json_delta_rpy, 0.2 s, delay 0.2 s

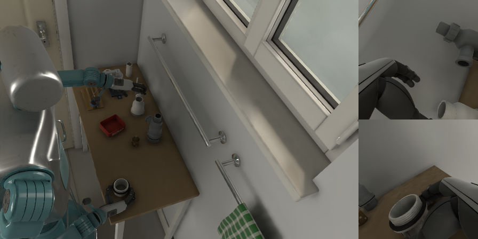R 338 -59 780, 35 88 -31, 93 -37 0, 73, tips 15 2 124, 21 91 125, 4 91 125. L 485 353 909, 60 15 -79, -77 39 -51, 85, tips 15 3 125, 21 -96 126, 4 -96 125. Base. Camera 184 -605 1949, 34 56 -76, 93 -31 19

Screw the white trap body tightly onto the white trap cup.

{"right": {"grip": 0.60, "thumb": {"thumb_x": 0.1, "thumb_y": 3.8, "thumb_z": 0.0}, "index": {"index_x": -0.1, "index_y": -5.0, "index_z": 0.0}, "middle": {"middle_x": 0.0, "middle_y": -4.1, "middle_z": 0.0}}, "left": {"position": {"x": 5.5, "y": 1.0, "z": -6.7}, "rotation": {"roll": -1.5, "pitch": 6.6, "yaw": -0.1}, "grip": 0.59, "thumb": {"thumb_x": 0.1, "thumb_y": -5.1, "thumb_z": 0.1}, "index": {"index_x": -0.1, "index_y": 4.5, "index_z": 0.0}, "middle": {"middle_x": 0.0, "middle_y": 0.1, "middle_z": 0.0}}}
